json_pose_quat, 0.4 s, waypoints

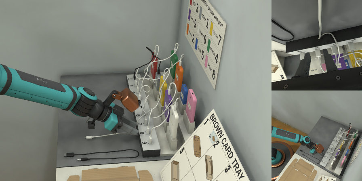R 692 -139 64, 67 -47 -58, 57 82 -1, 33. Base. Camera -72 -940 976, 57 60 -56, 74 -67 3
{"arm": {"position": [0.692, -0.139, 0.064], "rotation": [0.438, 0.263, 0.848, -0.139], "gripper": 0.033}, "base": [0.000, 0.000, 0.000]}

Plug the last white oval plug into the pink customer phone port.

{"arm": {"position": [0.651, -0.097, 0.055], "rotation": [0.205, 0.291, 0.932, -0.067], "gripper": 0.030}}
